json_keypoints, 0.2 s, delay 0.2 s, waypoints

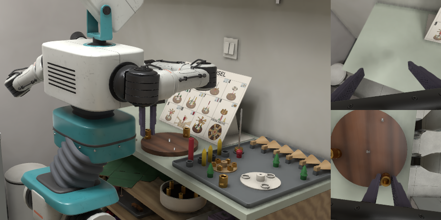R 362 120 46, 0 0 -100, -98 20 0, 31. L 371 474 159, 47 17 -87, 34 -94 0, 128. Base. Camera -683 -1168 618, 64 72 -28, 75 -66 2
{"right": {"points": [362.0, 120.5, 165.6, 387.2, 115.3, 45.7, 337.5, 125.2, 45.5]}, "left": {"points": [314.4, 454.1, 262.5, 396.2, 404.8, 158.8, 345.7, 543.9, 158.4]}, "base": [0.0, 0.0, 0.000]}

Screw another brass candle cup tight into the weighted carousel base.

{"right": {"points": [362.2, 119.9, 164.7, 385.9, 114.9, 44.7, 339.1, 124.4, 44.6]}, "left": {"points": [313.7, 453.8, 263.3, 395.5, 404.2, 159.7, 344.9, 543.3, 158.8]}, "base": [-0.1, 0.0, 0.000]}
